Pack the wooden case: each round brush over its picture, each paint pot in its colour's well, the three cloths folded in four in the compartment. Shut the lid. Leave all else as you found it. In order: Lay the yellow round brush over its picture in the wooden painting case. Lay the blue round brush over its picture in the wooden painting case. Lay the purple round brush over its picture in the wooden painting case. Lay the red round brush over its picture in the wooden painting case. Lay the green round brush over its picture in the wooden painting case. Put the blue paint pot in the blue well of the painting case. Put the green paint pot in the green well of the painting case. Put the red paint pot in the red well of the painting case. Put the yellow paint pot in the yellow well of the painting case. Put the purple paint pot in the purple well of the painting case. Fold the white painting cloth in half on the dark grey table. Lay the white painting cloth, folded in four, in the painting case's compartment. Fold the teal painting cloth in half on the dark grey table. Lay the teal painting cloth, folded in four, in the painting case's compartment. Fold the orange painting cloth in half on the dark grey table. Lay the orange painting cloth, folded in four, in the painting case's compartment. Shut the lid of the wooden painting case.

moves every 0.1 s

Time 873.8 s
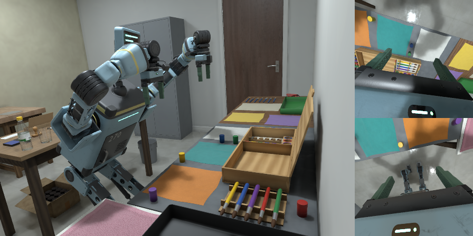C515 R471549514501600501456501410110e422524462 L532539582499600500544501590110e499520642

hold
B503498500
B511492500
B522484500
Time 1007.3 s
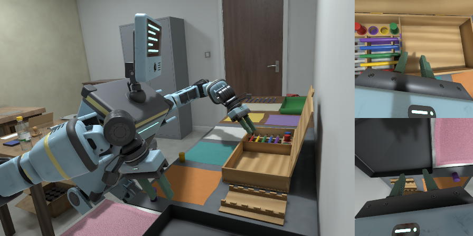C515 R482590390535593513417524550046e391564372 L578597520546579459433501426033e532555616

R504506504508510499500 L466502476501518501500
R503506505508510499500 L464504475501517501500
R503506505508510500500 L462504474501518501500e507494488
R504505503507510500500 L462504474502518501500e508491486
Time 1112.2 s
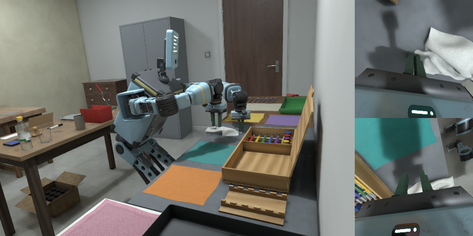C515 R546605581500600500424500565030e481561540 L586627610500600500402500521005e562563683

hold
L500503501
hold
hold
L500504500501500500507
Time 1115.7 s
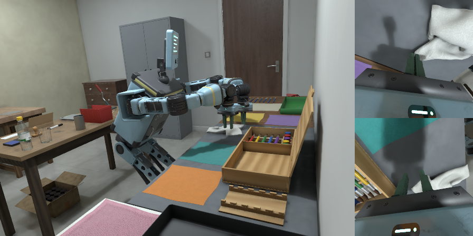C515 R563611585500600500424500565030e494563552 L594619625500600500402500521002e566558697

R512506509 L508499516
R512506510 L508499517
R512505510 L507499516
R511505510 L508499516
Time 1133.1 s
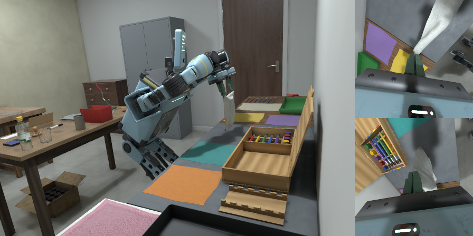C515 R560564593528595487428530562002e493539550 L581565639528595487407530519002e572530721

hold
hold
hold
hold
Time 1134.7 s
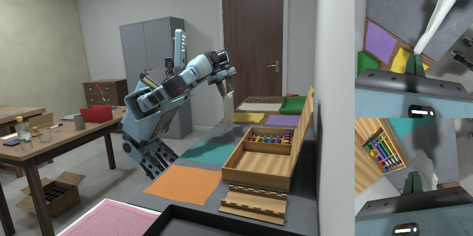C515 R559564592528595487428530562002e492540549 L582565640528595487407530519002e572530723

R499500497e496497498 L501500503
R499500497 L502500503
R499500497 L502500503
R499500497 L501500503
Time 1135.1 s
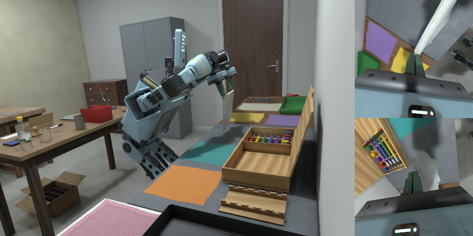C515 R559564591528595487428530562002e491539548 L582565642528595486407530519002e572530724

R500500501 L500500499
hold
L500500500
hold
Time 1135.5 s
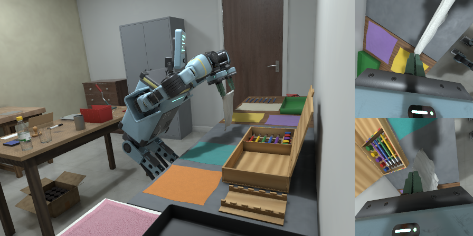C515 R559564591528595487428530562002e491539549 L582565641528595486407530519002e572530724

hold
hold
hold
hold
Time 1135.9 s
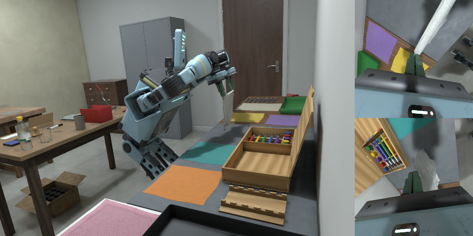C515 R559564591528595487428530562002e491539549 L582565642528595486407530519002e572530724

hold
hold
hold
hold
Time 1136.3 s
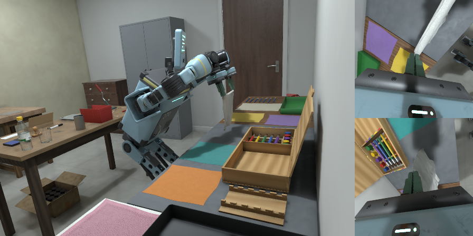C515 R559564591528595487428530562002e491539549 L582565642528595486407530519002e572530724

hold
hold
hold
hold
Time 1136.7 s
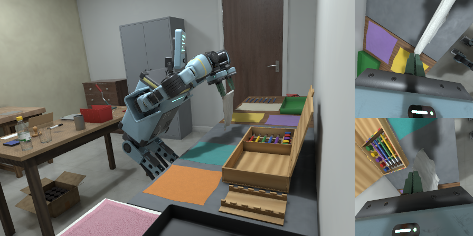C515 R559564591528595487428530562002e491539549 L582565642528595486407530519002e572530724

hold
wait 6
R497500500500501501500 L497500501
R493501501 L493501502500500501500
R486502503500500502500 L486502503501500502500
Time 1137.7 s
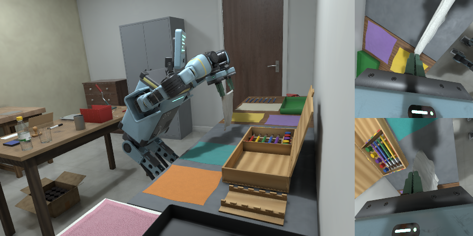C515 R557564591527595487428529563002e491539548 L581565642527595486406530519002e572530724

R480503505501500503500 L481504504501500503500
R478504506501500503500 L478504505501500503500
R478504506501500503500 L478504505502500503500
R479505507501500503500 L478505505502500503500
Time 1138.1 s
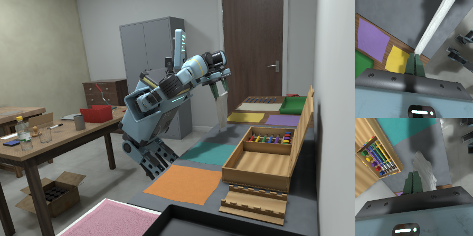C515 R548566594523597488427525563002e488539546 L572566644523597488405525519002e572530725

R479506507501500503500 L479506506501500503500
R479506508501500503500 L480506508501500504500
R480507508502500504500 L481507508502500504500
R484510507502500505500 L486511506502500504500e500500502
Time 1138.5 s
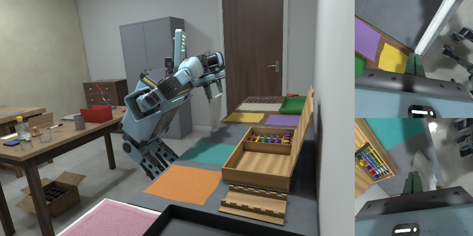C515 R539569598519598490426521564002e486540544 L563569648519598491404520520002e572530726

R489512505502500505500 L493514503502500504500
R501512500502500504500 L504513498502500504500
R512512494e503506500 L513511494
R518511492501500502500e501500501 L517510492501500502500
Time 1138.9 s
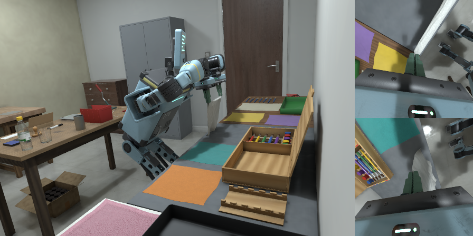C515 R539574598513599493425515564002e487543544 L564575647514599493403515520002e574533725

R518510492e500496502 L518510493
R517509492501500501500e502499502 L518510493501500501500
R517509492e505504502 L518509493501500501500
R518510492500500501500e507505503 L518510492500500501500
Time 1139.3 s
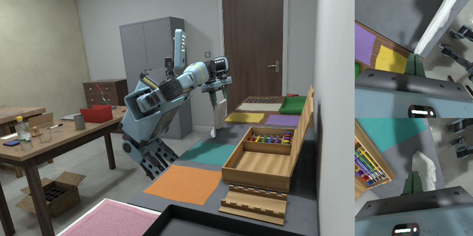C515 R547578594511599495424512564002e488543545 L572579644511599495403512521002e575536722

R518511492500500502500 L517511492500500501500
R517511492 L517511493500500501500
R517512492 L516512493
R516513493500500500500 L516512493
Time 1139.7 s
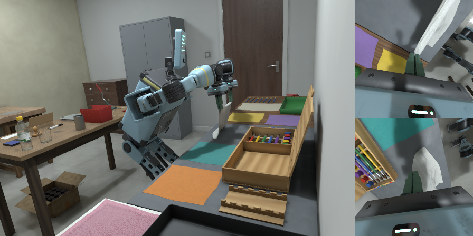C515 R555583590509599495424510564002e491546546 L579584640509599495403510520002e577540719

R516513493 L516513493501500500500
R516514493 L516513493
R515514493 L516514493
R514515493 L515515494499500499500
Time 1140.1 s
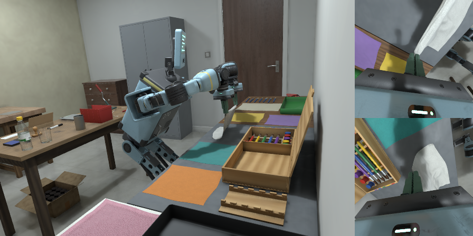C515 R561589587509599495424510565002e494549547 L586590636509599496403510521002e578543716

R514516494500500499500 L513516495
R512517494499500498500 L511517495499500498500
R510518495498500496500 L510518495499500497500
R508517496499500496500 L509517496499500496500
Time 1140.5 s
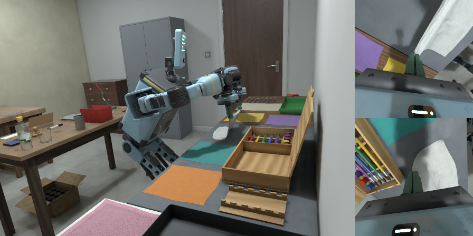C515 R567597584512599493425514564002e496553547 L591597634512599494403513520002e579547714

R507516497499500497500 L507515497499500497500
R505511497 L505511498499500498500
R503506499499500499500 L503506499e500500500
L501502500e499496500
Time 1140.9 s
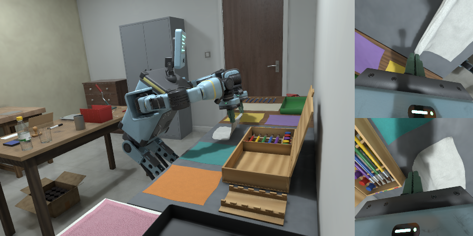C515 R569602583515599492425516564002e496556547 L593602633515599493403516520002e579549714

L500500500e499497501
Le500500500
hold
hold
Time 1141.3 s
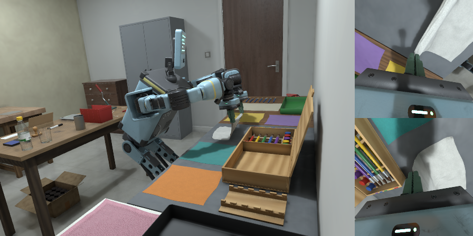C515 R569602583515598492425517564002e496556547 L593602633515599492403516520002e579549714

hold
R499502500500500499500 L498501501499500499500
R497503501499500498500 L495502501499500498500
R493504503498499496500 L491502503499500496500
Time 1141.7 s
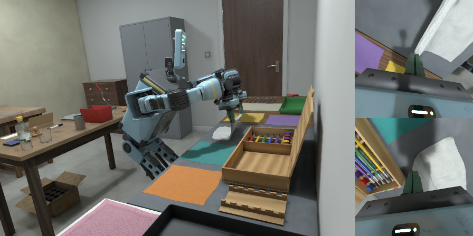C515 R569603584517598491425518564002e495556546 L592603633517598492404518520002e579549715

R491504504498499494500 L488503504498500495500
R490506504498500494500 L486504505497500494500
R490507504498500494500e491499493 L485504505497500494500
R490507504497500494500 L486505505498501495500
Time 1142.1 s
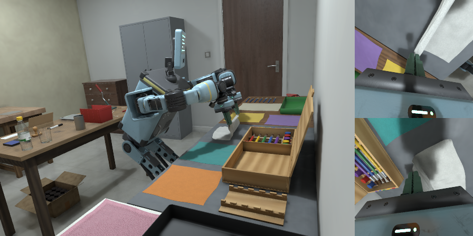C515 R565605585525596488427527563002e491557543 L587605635525596488406527519002e579548719

R490506504497500494500 L487506505498500495500
R490508504498500495500 L487507505498500495500
R491509504498500495500 L487507505498500495500
R492509504498500495500 L487508505498500495500
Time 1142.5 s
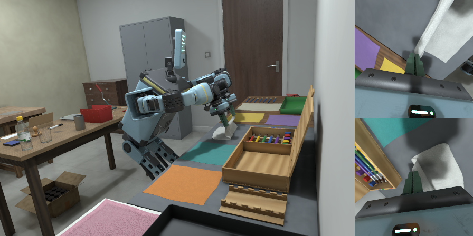C515 R561608587532593484429535562002e488558541 L582607637531594485408534518002e580548722

R491508504498500495500 L487509506497500495500
R491508504498500495500 L488509506497500495500
R492509504498500495500 L488509505498500495500
R492511503498500496500 L489510504498500496500
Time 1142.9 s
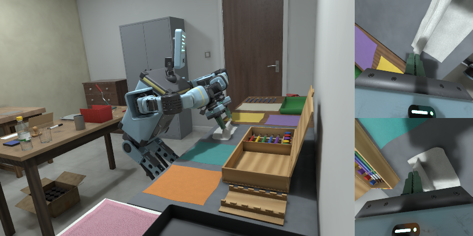C515 R557612589540589481433543560002e487560539 L576611641539590480411543516002e580549723

R493511503498500497500 L489511504498500496500
R493510503498500497500 L490512505499500496500
R493511503499500497500 L491513504499500496500
R493512503499500497500 L491513503499500497500e501503495
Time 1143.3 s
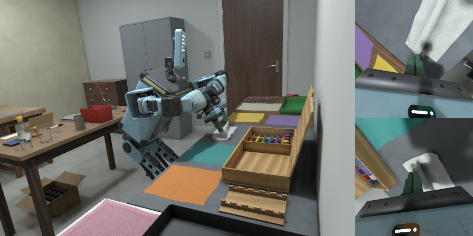C515 R554617591545587478435548559002e486563539 L571617643545587478414548515002e580552722

R494511503499500497500 L491513503498500497500
R494510502499500497500 L493512503498500497500
R494509502499500498500 L494511504499500497500
R496506502499500498500 L495507503
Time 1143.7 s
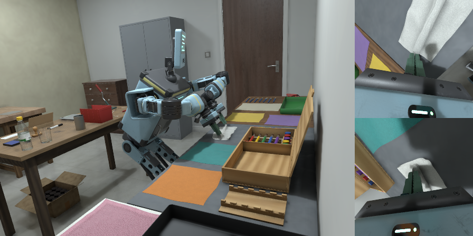C515 R551622592548585477437552558002e486566538 L568622644548584476416552514002e581555720

R498503501 L497504501500500499500
L499502500
R500501500
hold
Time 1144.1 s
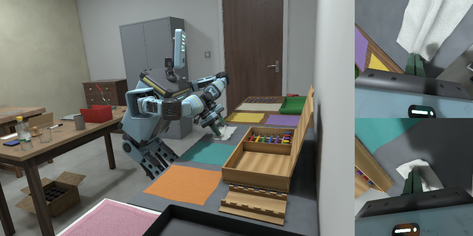C515 R550622592549584476438553558002e486566538 L567623644549584476417553514002e581555720

hold
hold
R500500500500500500522 L500500500500500500522
hold
hold
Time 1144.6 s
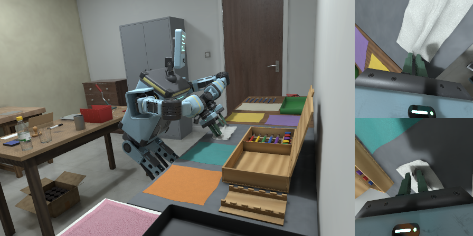C515 R551623592549584476438553558023e486566538 L567623644549584476416553514017e581555720

hold
hold
hold
R499499500 L499499501
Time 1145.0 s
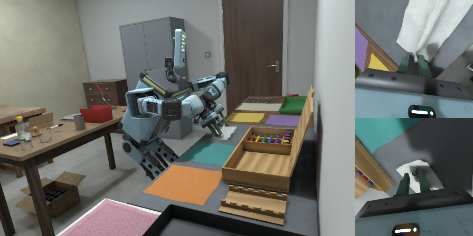C515 R550622592549584476438553558024e486566538 L567623644549584476416553514024e581555720

R498498500 L498498501
R496496501 L496495502
R494493503 L494493503
R493488503e499489500 L493489503
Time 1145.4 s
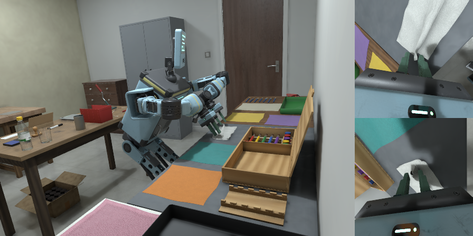C515 R549621593549584477438553558024e486566538 L566621645549584476416553514024e581554720

R493485502 L493485502
R495487501501500503500 L496486500501500503500
R498492500503500508500 L500493498503500508500
R502496498504500511500 L504497496505500511500
